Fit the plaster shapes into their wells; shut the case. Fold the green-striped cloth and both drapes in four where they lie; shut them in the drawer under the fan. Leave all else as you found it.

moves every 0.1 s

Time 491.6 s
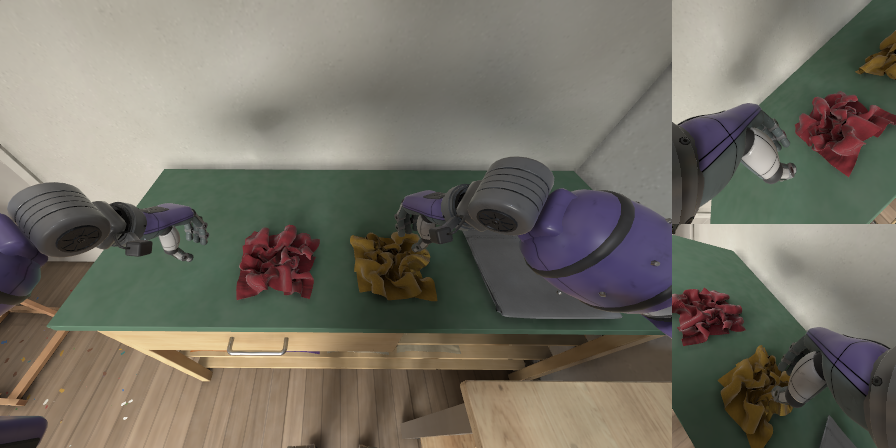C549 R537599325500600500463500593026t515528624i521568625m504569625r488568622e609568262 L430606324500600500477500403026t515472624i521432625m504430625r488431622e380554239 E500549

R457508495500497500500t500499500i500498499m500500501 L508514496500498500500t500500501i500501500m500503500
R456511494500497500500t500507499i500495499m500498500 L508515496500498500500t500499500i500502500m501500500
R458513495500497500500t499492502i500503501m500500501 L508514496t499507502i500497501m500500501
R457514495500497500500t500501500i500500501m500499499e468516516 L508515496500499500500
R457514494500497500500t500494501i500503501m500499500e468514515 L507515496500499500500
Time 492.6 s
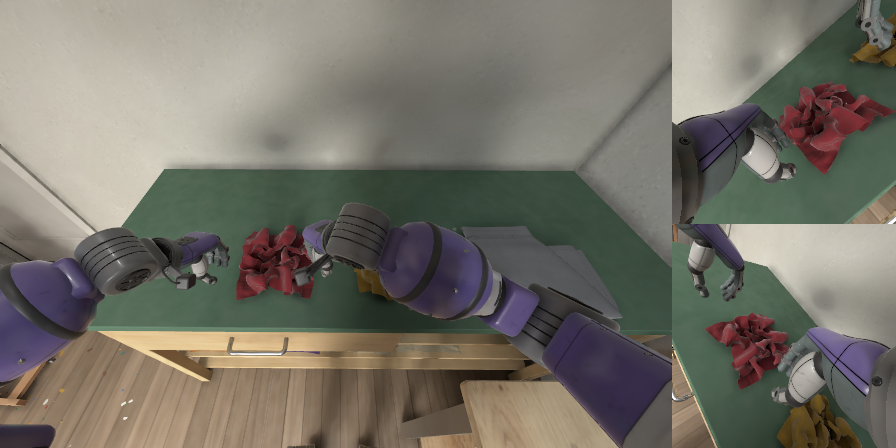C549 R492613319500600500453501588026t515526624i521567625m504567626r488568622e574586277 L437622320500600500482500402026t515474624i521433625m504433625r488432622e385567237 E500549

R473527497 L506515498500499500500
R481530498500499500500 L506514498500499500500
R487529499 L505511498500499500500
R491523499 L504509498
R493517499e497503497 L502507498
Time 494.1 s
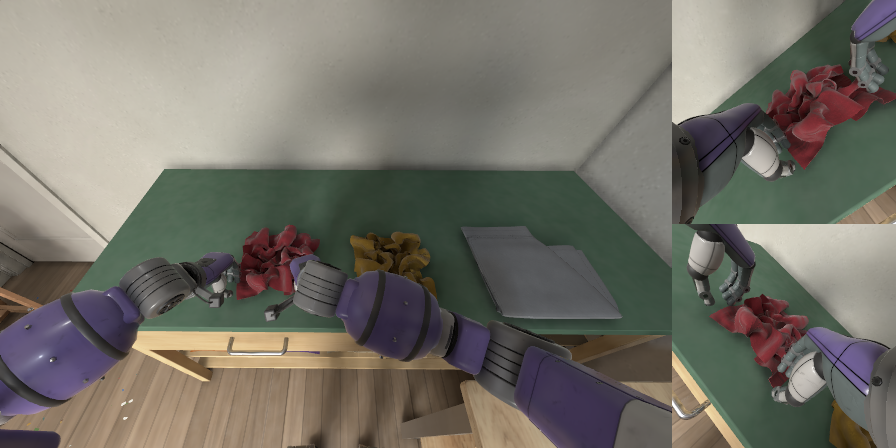C549 R484637316500600500469500595024t515527624i521566625m504566626r488567622e564596268 L440637319500600500491500400018t516468624i521436625m504435625r488433622e392578235 E500549

R500509501 L503510500
R499507503500502500500 L505507500i500498500m500499500
R499504504 L506503501
R499503504 L506502500
R499501503 L505500500
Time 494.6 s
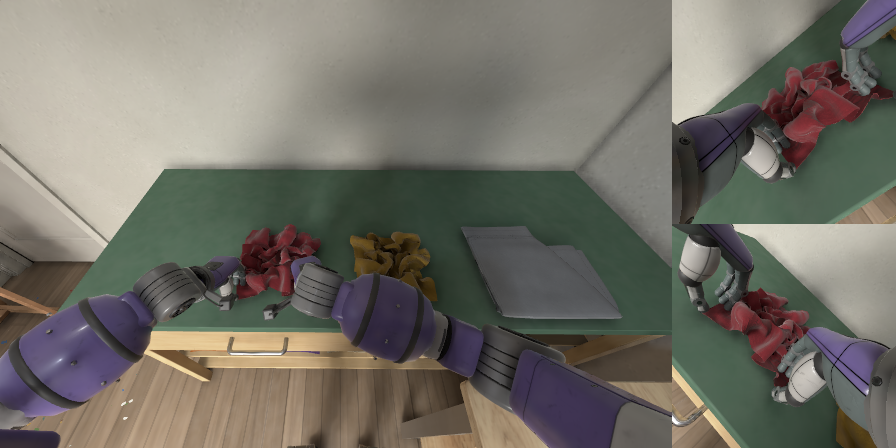C549 R484640318500600500472500596024t515527624i521566625m504566626r488567622e562597267 L442640319500600500492500400023t515472624i521434625m504434625r488433622e395582235 E500549

R500501502 L505500500
L504500501
hold
R500500501
hold
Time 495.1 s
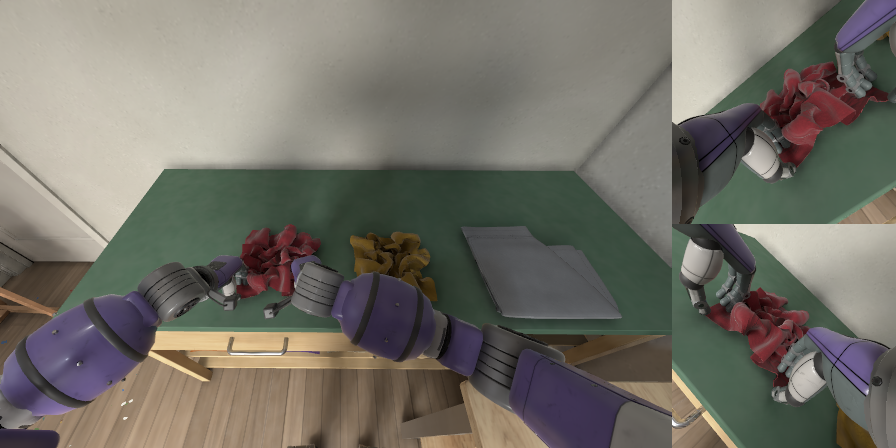C549 R484640318500600500472500596024t515527624i521566625m504566626r488567622e562596268 L444640319500600500492500400023t515472624i521434625m504434625r488433622e396583235 E500549

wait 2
R500501500
R500502500 L500502500
R500503499 L500503500
R500504499 L500504500
R500504500 L500504500
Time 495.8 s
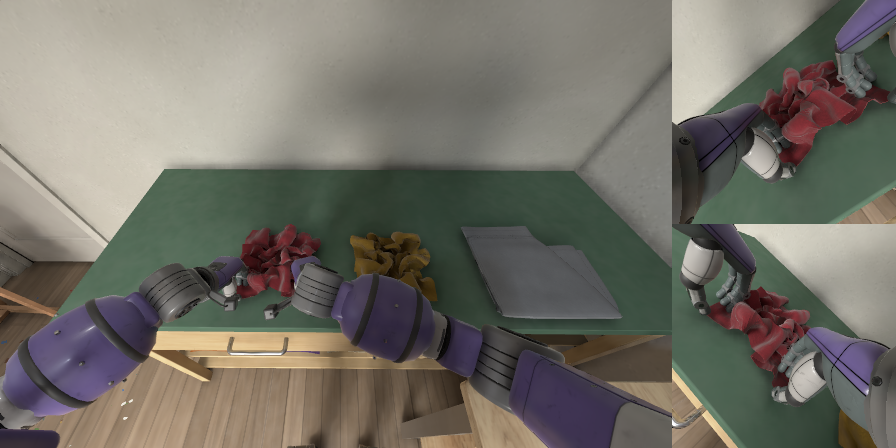C549 R484641318500600500472500596024t515527624i521566625m504566626r488567622e562597267 L444641319500600500492500400023t515472624i521434625m504434625r488433622e396583235 E500549

R500504500 L500504500
R500504500 L500504500
R500504500500500500500
Rt500502500i500499500m500499500r500496500 Lt501497500r500504500
R500504501t501508498i500497499m500498499r500494500 Lt501488497i500505499m500503499r500506500
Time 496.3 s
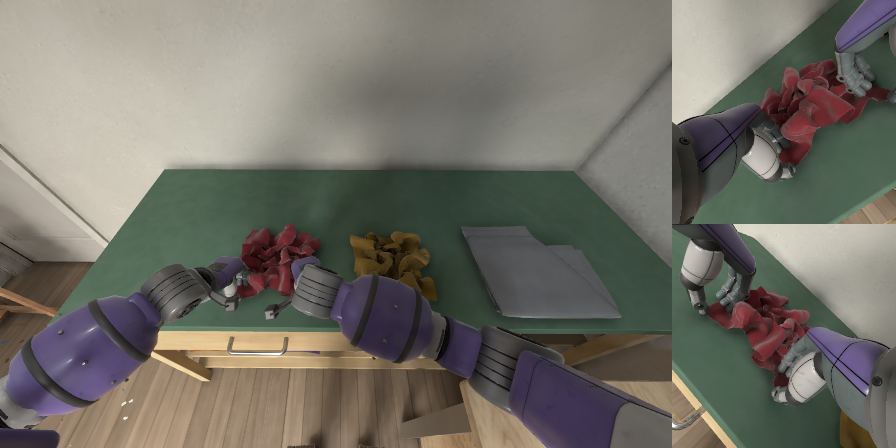C549 R483642319500600501472499596024t515527624i521566625m504566625r488566622e561597267 L444642320500600500492500400023t515473624i521434625m504434625r488433622e396583236 E500549

Rt502519494i500490497m500495498 L500504501t502478493i500511497m500506498
R500503502t503531489i499484495m501492497 L500503502t504469488i499516495m501509497
R500502504t503529488i499486495m501492497 L500502502t503476490i499515495
R500501502t502516493i500490497r500498500 L500501501t502487495i500511497m500505499r500502500
R500501501t502512495i500490497m500495500r500497500 L500501501t499517507i501494503m499496503r500501500
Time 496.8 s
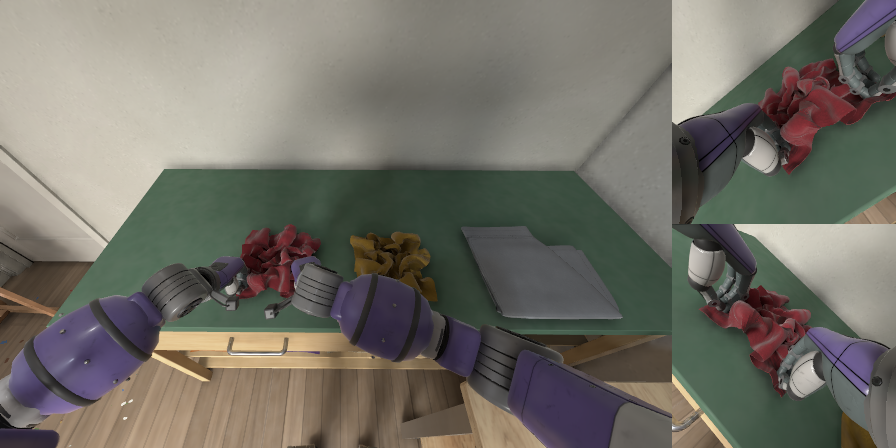C549 R483642319500600500472500596000t516548618i520556622m505557622r488560622e561597267 L444642320500600500492500400000t516450617i521443623m505443622r488439622e397584236 E500549

R500500500t499485507i501506503m499505504r500501500 L500500500t499514506i500495502r500503500
Rt500490505i500504502m499504503r500499500 Lt500501502i499502500m500500501r500504500
Rt501505499i499496499m500499500r500497500 Lt502482493i499508497m500505499
Rt503523490i499488496m500494498r500495500 Lt503477490i500511496m501506498
Rt503525488i499486495m500493498 Lt502483492i500510496m500506498r500502500
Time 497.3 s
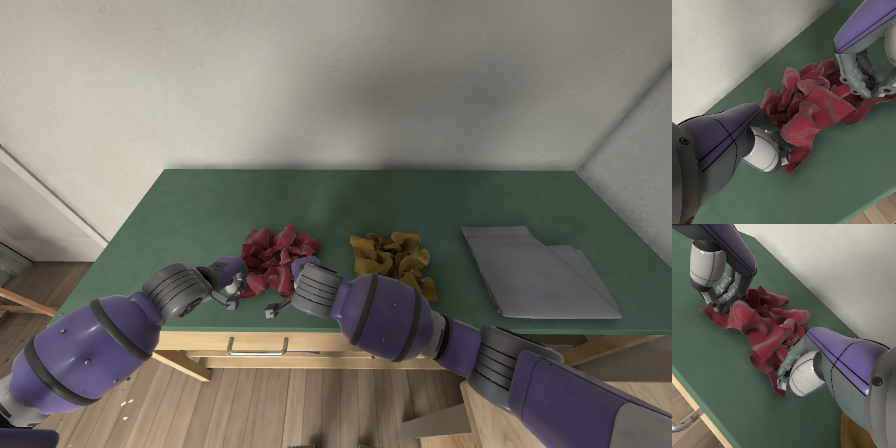C549 R483642319500600500472499596000t516547621i520556624m504556623r488557622e561597267 L444642320500600500492500400000t515452620i520444623m504444623r488443622e397584236 E500549

Rt499488504i501504502m500504502r500500499 Lt500514504i501496502m500495502r500499500
Rt500485504i501506502r500505500 Li500495502r500495500
Rt500489504i501503502m500503502r500503500 Lt500511504m500497502r500498500
Ri501504502 L500502500i500496501m500498501r500501500
R500503500t500500501i500503501m500501501r500496500 L500503500t501492498i500502499m500501500r500505500
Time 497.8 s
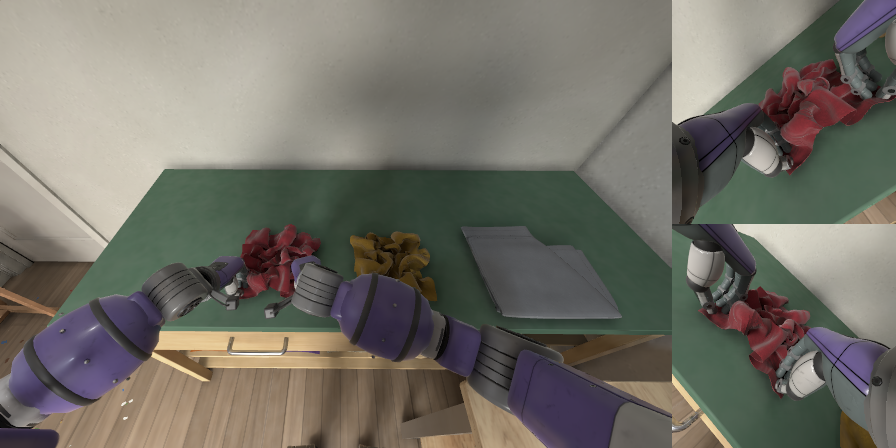C549 R483642319500600501472499596003t515539624i521556625m504557625r488559622e561597268 L444642320500600500492500400005t515462624i521442625m504442625r488442622e397584236 E500549

Rt501505499i500499500m500499500r500494500 Lt502484494i500507497m500503498
R500504500t501508497i500496498m500498499 Lt502479491i499511496m500505498
Rt502511496i500494498m500497499 Lt503478489i499512495m500507497
R500503500t501509497 L500502500t503480490i499512495
R500500500500500500500t501507498 L500500500t500510504i501497502m500498502r500498500
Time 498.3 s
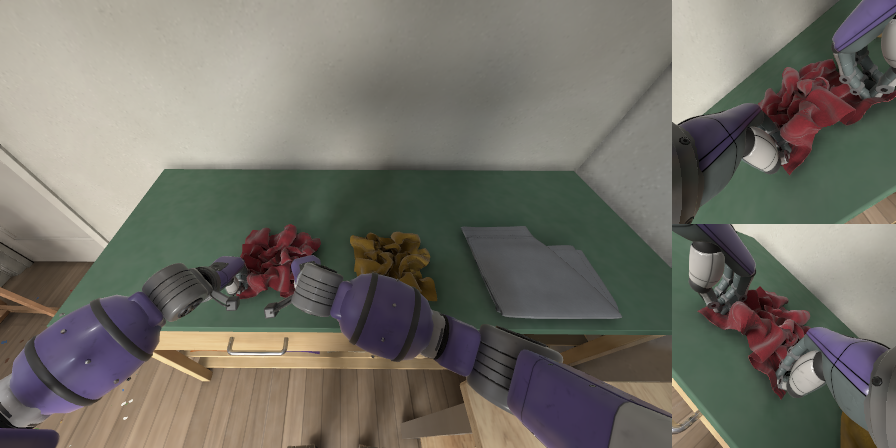C549 R483642320500600501472499596000t515545622i521555624m504555624r488553622e561597267 L444642320500600500492500400000t515452620i520445623m504446622r488445622e397584236 E500549

Rm500499500 Li501499502m500498503
Rr500499500
Ri499494498m500498499 Lt501494499i500501500m501500500r500503500
Rt501506497 Lt503480492i499507497m500504498
Rt500494502i500501501m500500501r500498500 Lt504472487i499512494m500506497
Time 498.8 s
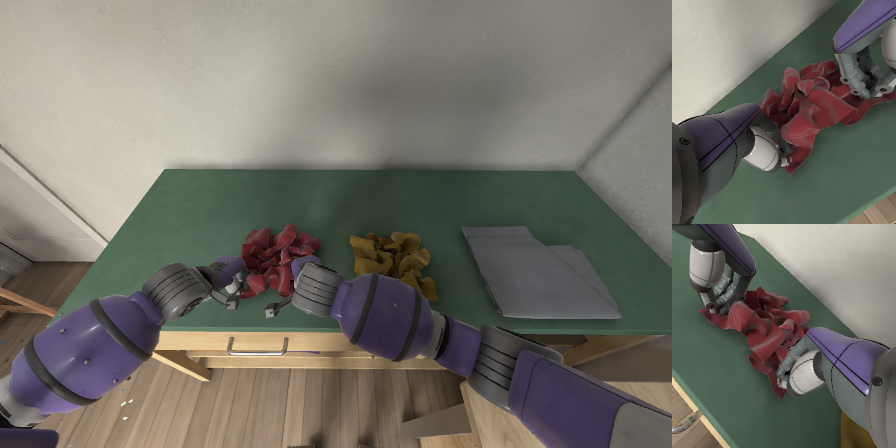C549 R483642319500600501472499596000t515546622i521555625m504554624r488552622e561597267 L444642320500600500492500400000t515455622i521446624m504446624r488446622e397584236 E500549

R500499500t500498503i500498501m500498502r500495500 L499500500t504475487i499513494m500507497r500502500
R501497500t500498502i500497500 L498497500i499514494
R502494500t500503501i500495500m500495500 L497494499t501508503i500498501m500498502r500502500
R501494500t500505500i500494500m500494500 L498495499t501504503i500502501m500502502r500506500
Ri500494499 Lm500503501
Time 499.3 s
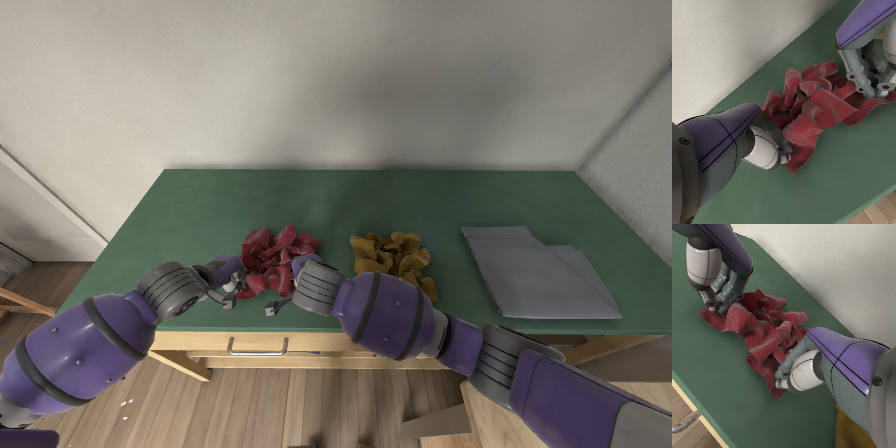C549 R484640319500600501472499596000t515542625i521553626m504550626r488547622e562596268 L443640320500600500492500400000t515455623i521444625m504447625r487449622e396583235 E500549

Rt501507497m500497498 Lt500499501i500505500m500505500
Rt501503499i499498499m500501499r500504500 Lt501497499i500504499m500502499r500497499
R500500500t501502499 L500500500
hold
Rt501504498 Lt501496499i500503499
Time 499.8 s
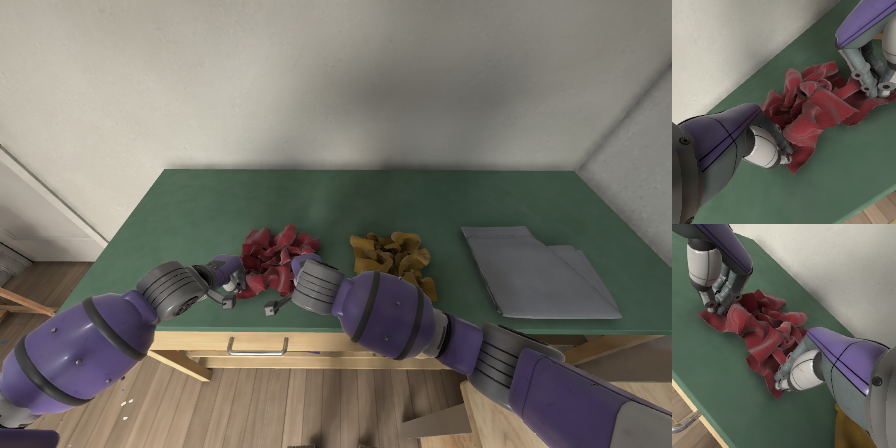C549 R484639319500600501472499596000t514540626i521549625m504550626r488551622e562596268 L443640320500600500492500400000t515456624i521446626m504449625r487450621e396583235 E500549

Rt501505498 Lm501502499
Ri501502500
R500501500t501504499i501504501m500501500r500501500 L500501500t500498499i499503499m500500499r500499500
R500502500t501499499i501505501m500504500r500505500 L500502500t500503500i499499499m500497500r500496501
R500503500t501495499i500509500m500508500r500508500 L500503500t500509500i500496499m500492500r500492500
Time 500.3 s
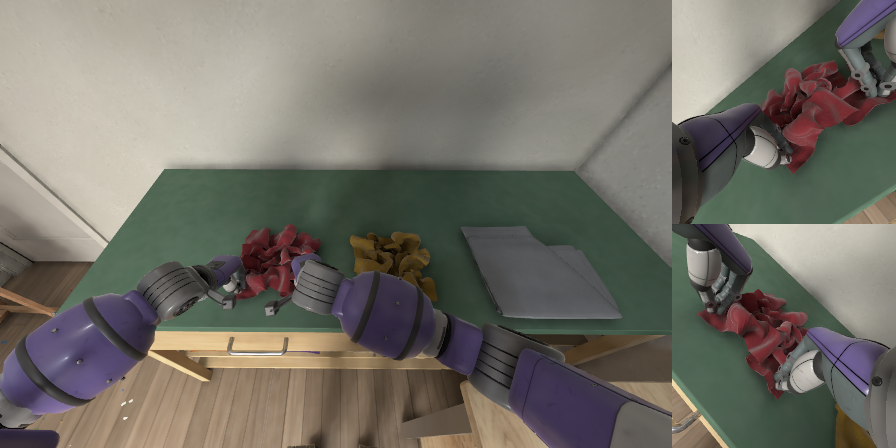C549 R484640320500600501472499596000t514540625i521551626m504552625r488553622e562596268 L443641320500600500492500400000t515457624i521445625m504448625r487447622e396583235 E500549

R500503500t501494500i500509501m500508500r500508500 L500503500t500510500i500495499m500492500r500492500
R500503500t501495500i500509501 L500503500i500496500
Ri500504500 L500503500
R500502500i500501499 L500503499
R500503500 L500503499
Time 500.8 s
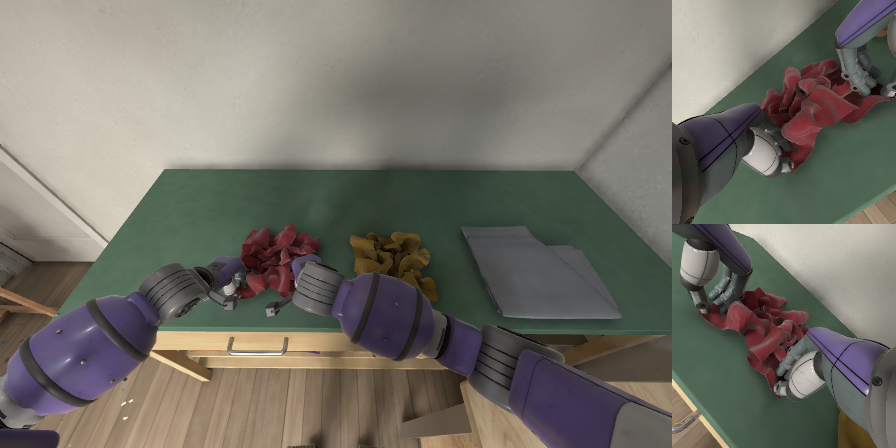C549 R484641320500600501472499596010t515534625i521559626m504559626r488560622e561597267 L443642320500600500492500400010t515466624i521441625m504441625r487440621e396583235 E500549

R500503500
R500503500 L500503500t501499500r500502500
Lt501495499i500502500m500501500r500505500
Lt501490497i500504499m500502499
Lt502488496i500505498m500503499
